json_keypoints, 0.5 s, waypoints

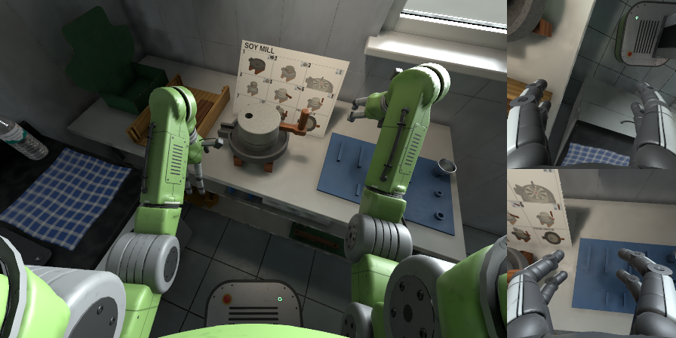R 596 -354 256, 55 -16 -82, -26 -96 1, 79, tips 19 -48 147, 18 47 147, -18 48 147, -18 -48 147. L 466 169 160, 0 0 -100, -100 -2 0, 126, tips 18 74 147, 18 -74 147, -18 -74 147, -18 74 147. Base. Camera 102 0 740, 53 0 -85, 0 -100 0
{"right": {"points": [530.1, -334.6, 354.5, 608.7, -305.9, 255.1, 582.5, -401.7, 256.4], "thumb": [18.6, -47.9, 146.9], "index": [18.4, 47.4, 146.8], "middle": [-18.4, 47.8, 146.7], "ring": [-18.4, -47.8, 146.6]}, "left": {"points": [466.0, 168.8, 280.5, 393.3, 167.3, 160.3, 539.3, 170.0, 160.7], "thumb": [18.4, 74.0, 146.6], "index": [18.4, -74.1, 146.5], "middle": [-18.4, -74.1, 146.5], "ring": [-18.4, 74.1, 146.5]}, "base": [0.0, 0.0, 0.000]}

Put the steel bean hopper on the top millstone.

{"right": {"points": [499.0, -506.8, 283.8, 589.3, -502.9, 190.6, 539.6, -589.0, 191.8], "thumb": [18.6, -47.4, 146.9], "index": [18.4, 47.8, 146.8], "middle": [-18.4, 48.2, 146.7], "ring": [-18.4, -48.2, 146.6]}, "left": {"points": [466.0, 168.5, 280.3, 393.2, 167.0, 160.2, 539.3, 169.7, 160.5]}, "base": [0.0, 0.1, 0.000]}
